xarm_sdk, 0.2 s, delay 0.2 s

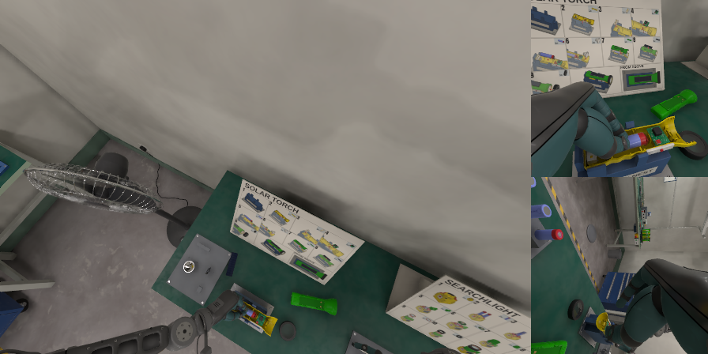R 16 -269 987, 38 67 -64, -86 51 2, 17, tips 15 24 124, 15 69 125, 6 44 75, -10 40 66. L 81 63 898, -22 -54 -81, -93 37 0, 0, tips 16 -40 124, 18 -50 125, 6 -44 67, -10 -41 59. Base. Head 6 69. Camera 216 6 1790, 36 4 -93, 10 -99 0
right.set_servo_cartesian([15.7, -269.1, 987.0, 178.1, 50.3, -122.1])
right.set_gripper_position(150)
right.move_thumb(15.4, 24.3, 124.5)
right.move_index(15.3, 68.9, 125.1)
right.move_middle(6.0, 43.6, 74.5)
right.move_ring(-9.6, 40.1, 66.1)
left.set_servo_cartesian([81.1, 63.1, 897.7, 179.9, -35.6, -111.6])
left.set_gripper_position(0)
left.move_thumb(15.7, -39.8, 124.3)
left.move_index(17.5, -50.4, 125.3)
left.move_middle(6.3, -43.8, 67.2)
left.move_ring(-9.9, -41.5, 59.5)
base.move(0.0, 0.0, 0.0)
head.move(5.8, 68.8)

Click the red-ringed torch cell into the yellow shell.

right.set_servo_cartesian([15.4, -269.1, 987.1, 178.1, 50.3, -122.1])
right.move_thumb(15.5, 24.4, 124.5)
right.move_index(15.1, 69.3, 125.1)
right.move_middle(6.4, 43.6, 74.2)
right.move_ring(-10.1, 40.1, 65.9)
left.set_servo_cartesian([79.0, 64.8, 889.5, 179.7, -35.4, -111.5])
left.move_thumb(15.7, -47.7, 122.2)
left.move_index(18.3, -42.9, 122.5)
left.move_middle(6.3, -43.8, 66.1)
left.move_ring(-9.9, -42.5, 58.5)
base.move(0.0, 0.1, 0.0)
head.move(5.7, 68.8)
